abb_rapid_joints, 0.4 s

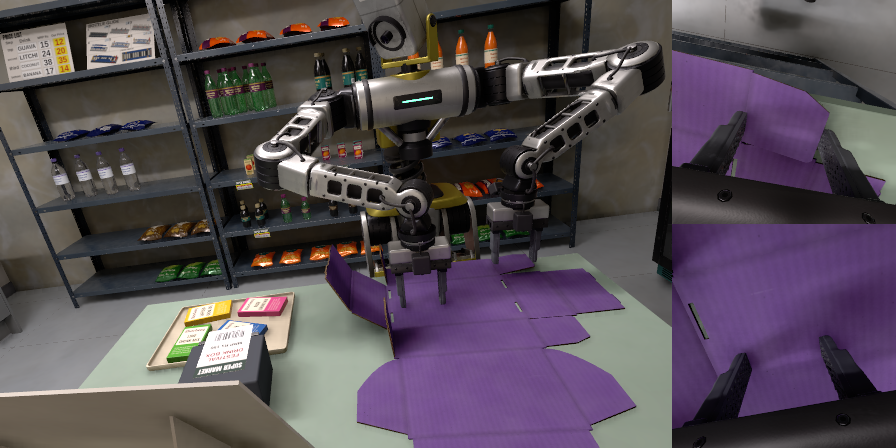R joints 77 27 -99 92 77 -76 73, 438 -86 15, 1 0 -100, 9 100 0, 66. L joints 95 38 -123 119 78 -59 78, 341 137 26, 0 -5 -100, 9 99 -5, 69. Torso joints 459. Base. Camera 1125 -211 457, -93 -3 -35, 2 99 -15
T_ROB_R: MoveAbsJ [76.6,26.6,-98.6,92.1,76.9,-76.0,73.3], vmax, fine, tool0;
T_ROB_R: g_MoveTo 65.5;
T_ROB_L: MoveAbsJ [95.0,38.4,-123.3,119.5,78.4,-59.3,77.6], vmax, fine, tool0;
T_ROB_L: g_MoveTo 68.7;
Set_torso [458.7];
Set_base [0.0,0.0,0.0];

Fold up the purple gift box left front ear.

T_ROB_R: MoveAbsJ [76.8,26.5,-98.6,91.8,77.4,-76.2,73.0], vmax, fine, tool0;
T_ROB_R: g_MoveTo 66.2;
T_ROB_L: MoveAbsJ [96.2,38.4,-122.6,120.2,79.7,-60.3,77.6], vmax, fine, tool0;
T_ROB_L: g_MoveTo 66.3;
Set_torso [457.2];
Set_base [0.0,-0.1,0.0];
